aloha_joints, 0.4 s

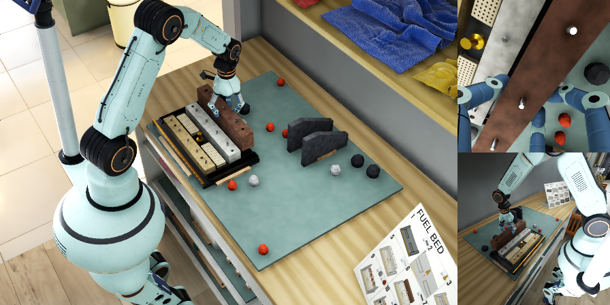R joints -17 29 104 -2 44 19, 454 144 119, -4 -1 -100, 100 0 -4, 39, tips 0 -40 147, 14 15 142, -14 15 142. Torso joints 309. Base. Camera -273 -1142 1436, 34 61 -72, 85 -53 -5
[-0.301, 0.512, 1.823, -0.029, 0.764, 0.325, 0.27, 0.000, -0.040, 0.147, 0.014, 0.015, 0.142, -0.014, 0.015, 0.142, 0.309, 0.000, 0.000, 0.000]

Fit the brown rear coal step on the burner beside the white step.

[-0.303, 0.535, 1.845, -0.030, 0.719, 0.328, 0.17, 0.000, -0.009, 0.135, 0.011, -0.006, 0.135, -0.011, -0.005, 0.136, 0.309, 0.000, 0.000, 0.000]
